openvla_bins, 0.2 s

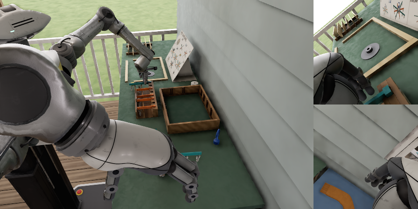R -14 128 340, 4 80 60, 99 -9 6, 104, tips 9 -10 133, 25 112 135, 7 113 135, -11 113 131. L -83 -168 1533, 3 76 65, 11 64 -76, 17, tips 16 -34 135, 26 -68 136, 7 -67 136, -11 -44 71. Base. Camera 852, -4 -80 -59

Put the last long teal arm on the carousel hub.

128 128 128 128 128 128 255 128 128 128 128 128 128 128 128 128 128 128 128 128 132 132 128 128 128 42 128 128 128 128 128 128 128 128 128 128 128 128 128 128 128
